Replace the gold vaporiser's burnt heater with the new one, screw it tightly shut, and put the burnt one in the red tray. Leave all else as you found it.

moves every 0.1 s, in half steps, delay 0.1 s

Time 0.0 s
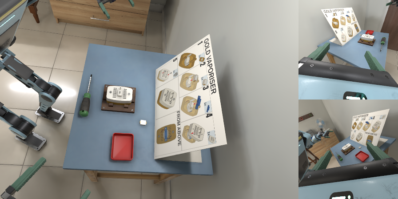C561 R473623260551516585584512448110e387658239 L495651431553518417416529453110e393660495

hold
R500494500 L500494500
R500480500e492474494 L500482500e503496495
R498464500e485452491 L500466500e504488491
R498450500500500498500e488442493 L500452500500500498500e504476493
R500446500e492440494 L500446500e506470499
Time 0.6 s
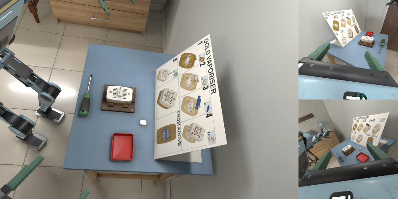C561 R473617260550516585584511448110e386652238 L495645431553518417417529453110e394658494

R500448500e495444495 L500448500e506468499
R500450500e495446497 L500450500e506468499
R500456500e496450499 L500456500e503468497
R500458498e494450500 L500458500e503468497
R500464500e492452500 L500462500e501470496
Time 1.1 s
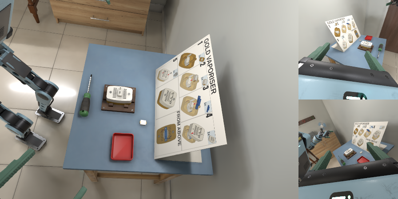C561 R473602260551516585584511448110e384634237 L495630431553517417417530453110e396648493

R502474500e490456502 L500474500500500502500e499472494
R502492500500500502500e492472502 Le499484494
hold
hold
hold
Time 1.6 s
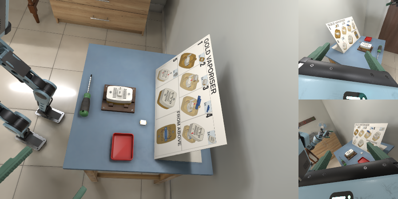C561 R474600260550516585584512448110e382628237 L495627431553518417416529453110e395644492

hold
R499506519494498500460 L493486481500508494460
R496514542488494501460 L487472458502518485460
R494522567481488505460 L480458435502530477460
R494526582477486506460 L476450421503536470460
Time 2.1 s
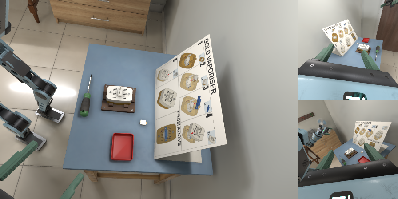C561 R473602266548522585586509450086e382629237 L493623425546515413415536461080e398645492

R493528588474486504471 L473446416504538468473
R491528587474486504500 L471446415504540468500
R490530585474486504500 L471448417504540468500
R492532582474486504500 L471448417504540466500
R493538578476486504500 L471450418502540467500
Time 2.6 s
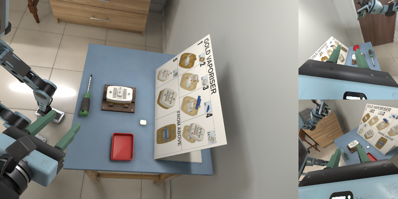C561 R471610290535544583592503460049e386628239 L485609402515510402421561494046e418643493

R493540572476486504500 L474454422502538468500
R493542564479488505500 L478462429503534472500
R495540553482490502500 L481470439502530477500e580446488
R495538547484490502500 L485476446502528477500e571456480
R494540543484492504500 L487480450502528477500e571478464
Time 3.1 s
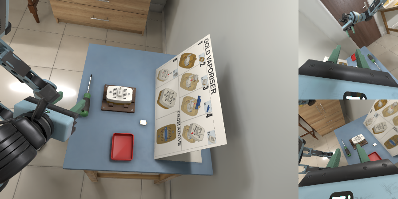C561 R469621307524560576596499470049e393628243 L479599384486513402442579519046e442631491

R496542540486492503500 L489484449501526479500e572508441
R496550542486492501500 L490488445503528479500e575526420
R497560546482490502500 L489490439503532472500
R496572549481488505500 L489494433502538468500
R497578546481488505500 L493500432504538468500
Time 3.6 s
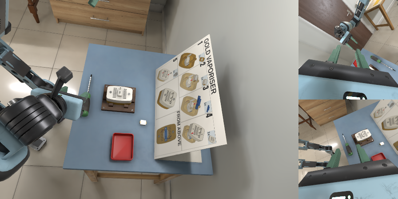C561 R468635319516572568598498479049e399630247 L476596369463521410470589533046e462631473

R497580546480490503500 L495506431504538468500
R495580547480490503500 L496512435504538468500
R495578547480490503500 L501518436504540468500
R497578546480490503500 L503522437504538468500
R497578544480490503500 L505524437504538468500
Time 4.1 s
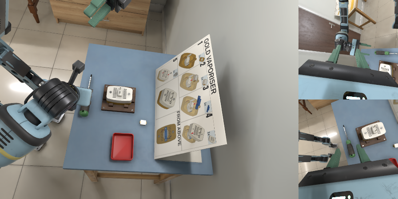C561 R467656332507584554599498489049e405635255 L475599351441539429511591541046e479627445

R497578544480488503500 L505526439504538468500
R498568540482490502500 L507526438504538468500
R500544527490494500500 L507526438504538468500
R503520512496498501500 L506524443502536468500
R503506503498500500500 L504520451501530473500e503452439
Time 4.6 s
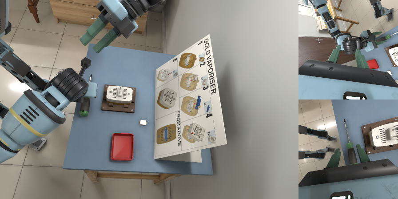C561 R467673341501590543600500498049e411639265 L477606334434560454551580532046e484617419

L505516464501522481500e505452464
L505508480501512487500e505462480
L503504489500506494500e502480491
L501500496
hold
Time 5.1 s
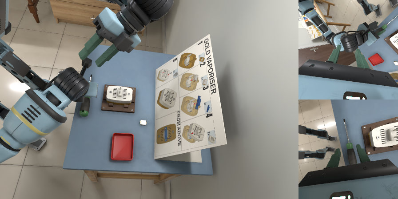C561 R467673342501591542600500498049e412639266 L478609327437569465565572524046e485607409

hold
R500516500
R502536501
R503552503
R503558503
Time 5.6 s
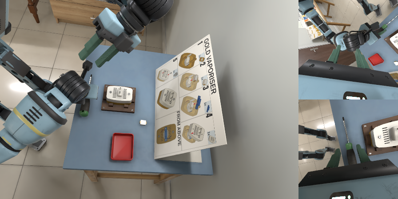C561 R468678342501591542600500497049e411640266 L478609327437569464565572524046e485607409

R500554502
R499542502
R500528500
R500516500
R500510500
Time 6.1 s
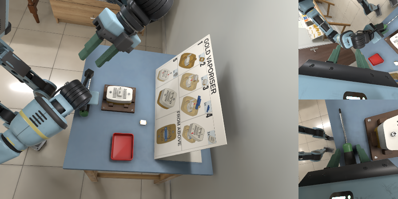C561 R468689342501591542600500498049e409645268 L478609327437569464565572524046e485607409

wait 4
R500506500
R500502500
hold
hold
hold
R500500500500498500460
R500500500500498500460
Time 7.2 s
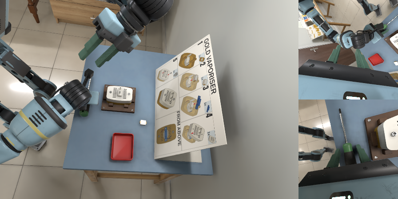C561 R468689342501591542600500498049e409645268 L478609327437569464565572524046e485607409

R500500500500500502460
R500500502500500500469
R500502500500500500500
hold
R500490500
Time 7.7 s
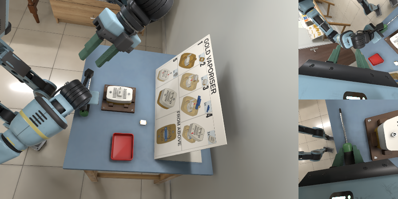C561 R468689342501591542600499498028e409645268 L478609327437569464565572524046e485607409

R500472500
R500448498
R495432495
R491432488498492499500
R489448480494478493500
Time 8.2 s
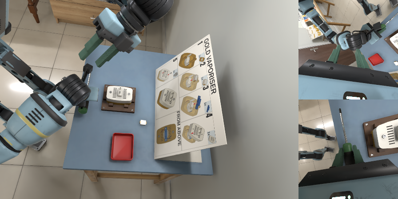C561 R467679342501591542600500498028e411641266 L478609327437569464565572524046e485607409

R488464478491466490500
R492472483488458486500
R495474487488454484500
R497474486488454484500
R496472484488456484500
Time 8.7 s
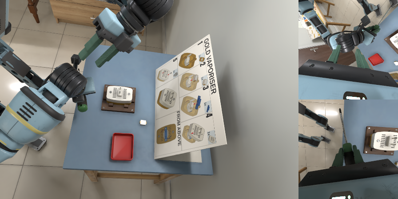C561 R465669337499594534595490530028e414633263 L478609327437569464565572524046e485607409

R496472484488456486500
R496472484488454486500
R498470484488454484500
R498468484488454484500
R498466482486456485500
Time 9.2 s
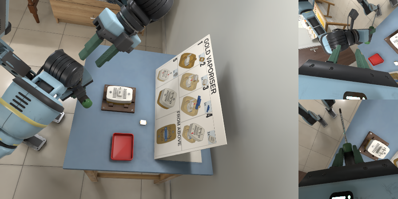C561 R464661333501597523572484567028e417625261 L478609327437569464565572524046e485607409

R498464482488456484500
R498462482488454484500
R498460482488454486500
R500460482488456486500
R499458480488456484500
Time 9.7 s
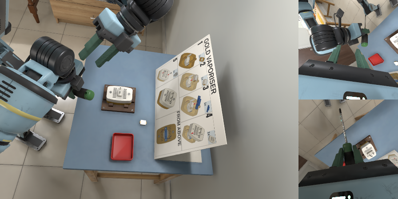C561 R463651328507599513535486593028e418616258 L478609327437569464565572524046e485607409

R499454480488454484500
R499452480488456484500
R499454480488456484500
R499454480486456485500
R497454480488456486500
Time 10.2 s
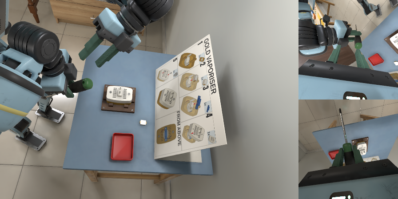C561 R463639323518598507492495600028e417607254 L478609327437569464565572524046e485607409

R498458484489460488500
R501466485491468490500
R500476490494478491500
R500486494497486495500
R500494498
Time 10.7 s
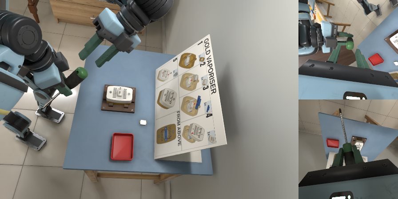C561 R462630318527596505460507592028e414601250 L478609327437569464565572524046e485607409

hold
R500500500500500500500
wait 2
L493510496502500500500
L483522490
L476532485501502498500
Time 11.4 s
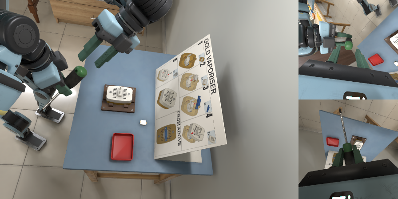C561 R462629318528596505458508590028e414600250 L477610327437569465565572525046e485608409

L471536482
L468536481
L468534481
L469536483
L469534485
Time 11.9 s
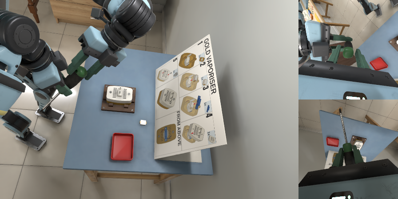C561 R462629318528596505458508590028e414601250 L468620322437570466566571525046e483615407

L481520490
hold
hold
hold
L500500502500500500460
L500500500500500500460
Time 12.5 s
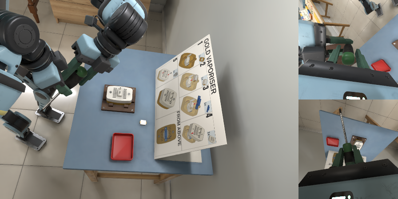C561 R462629318528596505458508590028e414601250 L466623320437570466566571525046e483617407

L500500500500500500460
hold
hold
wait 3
R500498500500500500514
hold
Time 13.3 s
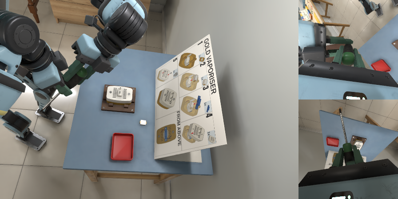C561 R462629318528596505458508590029e414601250 L466623320437570466566571525029e483617407

R500500500
hold
R498492500
R494476500e497470495
R487460497e495454495
R483448496500502500500e492456492
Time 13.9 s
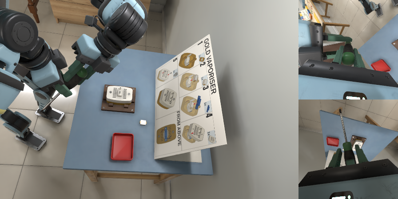C561 R462627318528596505458508590042e414598250 L466623320437570466566571525029e483617407

R484454494503506505500e492464494 L507500502497506495500
R487472491507514511500e490468492 L521500509492516483500
R491496490512524516500e487478491 L537498516486530470500
R493518489515532521500 L548496521482540461500
R495532487518536524500 L555496523481548457500e510452506
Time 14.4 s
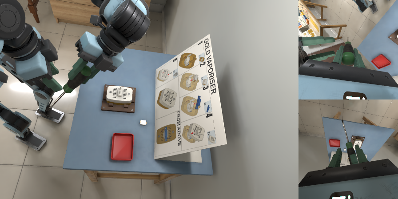C561 R458618316522597507467500594042e411588248 L470623322442575469576564512029e483615406

R497536486519538526500 L558498525483550457500e513442511
R497536486518538524500 L554496526486554458500e511438518
R497538488518538524500 L546500528488556460500e508448517
R501536489518538524500 L538502530490556461500e507450519
R504538493519538526500 L529506532493558463500e505464521
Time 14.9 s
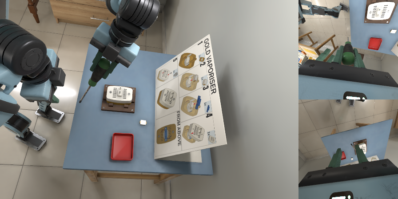C561 R457627313504598520504480598042e408596245 L485622329462590480588529463029e486601409

R509536496519538526500 L523506535495560464500e504466526
R515538501518538524500 L515512537500560467500e503470528
R522538505518538524500 L511514536502560468500e502478524
R527540508518538524500 L507516535503562470500e502486524
R532540513517538527500e510542514 L506518532504562476500e499478523
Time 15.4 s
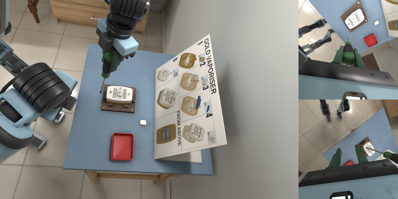C561 R461637312491592538543469585042e407604244 L490625339486599492560503420029e487592416

R535540516518538524500e513546519 L504518526506562482500e500482518
R542542520518538524500 L502522518505562486500e500496510
R548542521518538524500 L500526510502562491500e501512512
R552542526518538524500 L501528506501562496500e501512504
R557544531518538524500 L500526502500562500500
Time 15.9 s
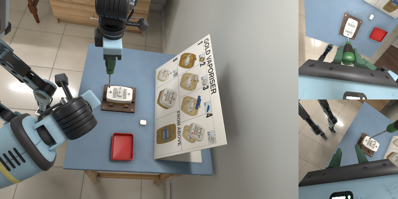C561 R471648317487581557577472558042e410615250 L491631345500600500506500400029e487590420

R562544532518538524500 L500522500500562500500
R564544532518538524500 L500516500500562500500
R566544533518540524500 L500508500498564500500
R566544533518540524500 L500504500498564500500
R559540529515536521500 L500502500500556500500
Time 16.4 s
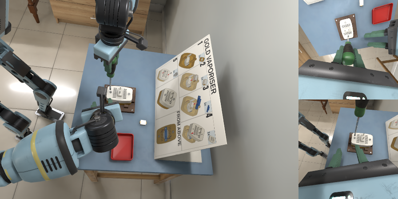C561 R488660325493567574596486522042e418624262 L491636345500600500449500414029e487594421

R549532525513530517500 L500500500500546500500e500494500
R535524518509520512500 L500498500500532500500
R521514509506512507500 L500498500500516500500
R511506503503506503500
hold
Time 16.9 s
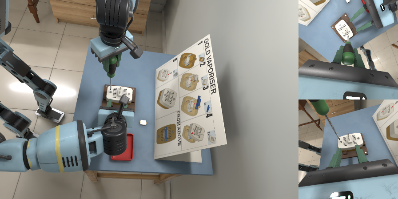C561 R499668331501558582600500499042e423628272 L491636345500600500422500438029e487593421

L498500500500500500500
hold
L500500500
L501502498
L501508496
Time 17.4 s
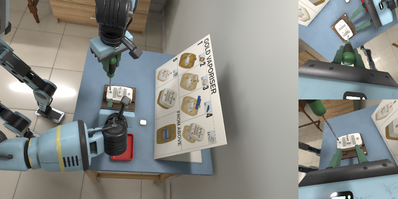C561 R500668331502557582600500498042e423628273 L491636345500600500422500438029e487594421

L501514498
L500522500
L500520500500474500500
L500510500500428500500
L502512500500396500500e500504502
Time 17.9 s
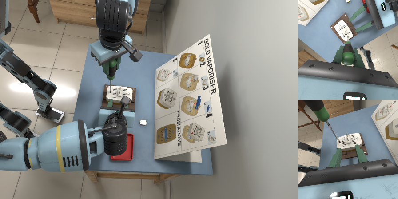C561 R499668331502557582600500498042e423628273 L491639345500600500426500432029e487595421

L502512501500384502500e500502502
R502500500 L502512501500380502500e500504502
L500510502500380500500e500504502
L500508500500382500500e500504506
L500508500500382500500e500504506
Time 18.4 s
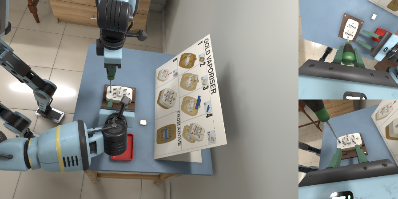C561 R499668331502557582600500498042e423628273 L492640345500600500531500405029e487595421

L500508500500382500500e500504506
L500508500498382500500e501506504
L500508500498382500500e501506504
L500508500498382500500e500504502
L502508500498408500500
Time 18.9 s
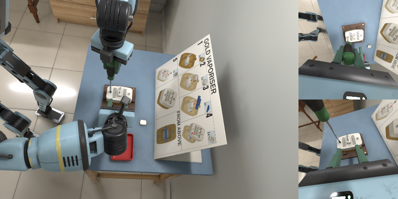C561 R499668331502557582600500498042e423628273 L491639345500600501599500483029e488595421

L501508498498452500500
hold
hold
hold
L502508500498452499500
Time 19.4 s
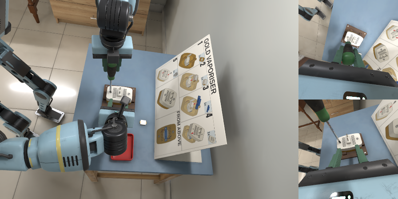C561 R500668331502557582600500498042e423628273 L491639345499600501599500514029e487595421

L500508500500404498500
L500508498500384498500e500502502
L501508498500382498500e500498502
L502508500500382498500e500500506
L502508500500382498500e500504506
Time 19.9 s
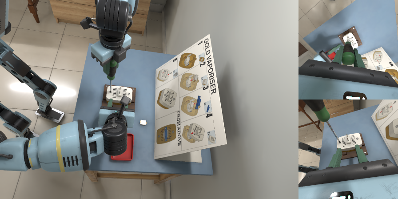C561 R499668331502557582600500498042e423628273 L491639345500600501560500580029e488595421

L502508500500380498500e500504502
L502508500500380498500e500504502
L502508500500380498500e500502500
L504508499500390500500e500502500
L504508499500430500500
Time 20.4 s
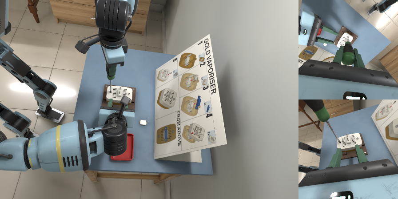C561 R500668331502557582600500498042e423628273 L491639345499600500448500586029e487595421

L502508500
hold
hold
L500492500
L498478499501508498500
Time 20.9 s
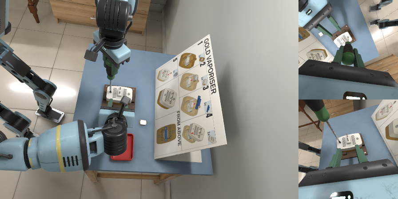C561 R499668331502557582600500498042e423628273 L491639345499600500432500573029e487595421

L498476499500548498500
L498488500500592500500
L501498504500612500500e500498500
L500500502500616500500
L500500502500616500500
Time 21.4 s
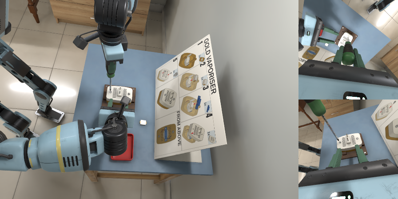C561 R500668331502557582600500498042e423628273 L491636345500600500492500600029e487594421

L500500502500616500500e500500502
L502500501500618500500
L502500501500618500500
L502498500500618500500e500498498
L502500500500616500500
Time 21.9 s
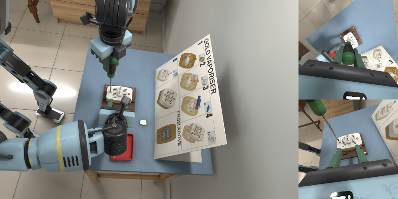C561 R500668331502557582600500498042e423628273 L491636346500600500578500562029e488594421

L502500500500616498500
L502500500498618499500e500500502
L502500500500618500500
L502500500500616500500
L501500498500618500500e500500498
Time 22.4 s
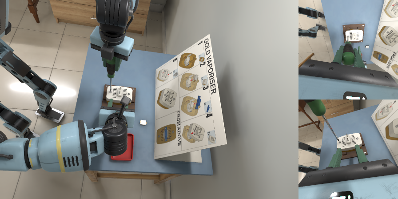C561 R500668331502557582600500498042e423628273 L492636345500600500591500460029e488594421

L501500498500618500500
L500500498500618498500
L500500498498618499500e500500500
L500500498498618500500
L500498498500618500500
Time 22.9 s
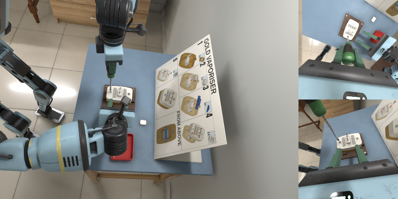C561 R500668331502557582600500498042e423628273 L492636345500600500506500400029e487595420

L498500499500616500500e500498500
L498498499500608500500
L498500500500570500500
hold
L500500500
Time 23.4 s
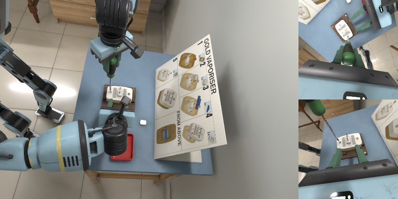C561 R500668331502557582600500498042e423628273 L491636344500600500423500437029e487595420

hold
L500498500500500500500
hold
L500500500
L502506500
L502512500
L500520500
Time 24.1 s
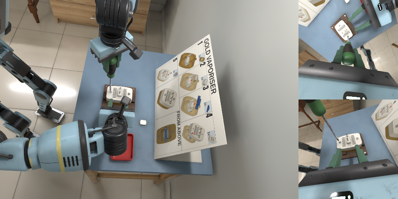C561 R500668331502557582600500498042e423628273 L491636344500600500422500438029e487595420

L500522500500492500500
L500516502500452500500
L502508501500408500500e500502502
L502508501500388500500e500500502
L502508501500382500500e500502502
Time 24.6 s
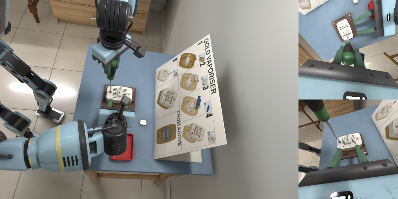C561 R499668331502557582600500498042e423628273 L492639345500600500447500415029e487597420

L500508502500380500500e500504506
L500508502500382500500e500506500
L500508502500382500500e500506502
L500508502500380502500e500506502
L500508502500380502500e500504500
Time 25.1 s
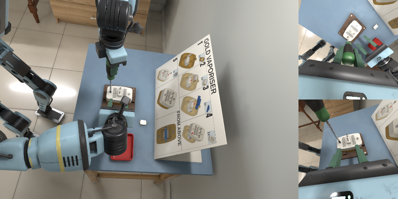C561 R499668331502557582600500498042e423628273 L492639345500600500559500420029e488597421

L498508500500382500500e500504500
L498508500500382500500e500504500
L498508500500382500500e500506500
L498508500500380502500e500506500
L498508499500380500500e500504500
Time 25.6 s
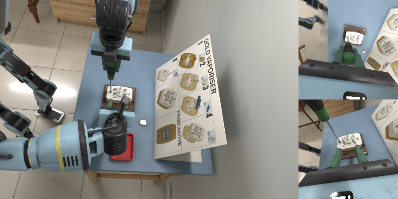C561 R500668331502557582600500498042e423628273 L491639346500600500600500504029e487597421

L498508499500382500500e500504500
L500508498500382500500e500506500
L500508498498382500500e500506500
L500508498500380500500e500506500
L501508498500382500500e500506500
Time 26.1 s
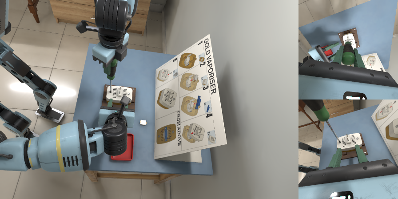C561 R499668331502557582600500498042e423628273 L491639345500600500542500591029e487597421

L501508498500382500500e500506500
L501508498500380500500e500504498
L501508498500388500500e500504498
L501508498500430500500
L502508500500474500500
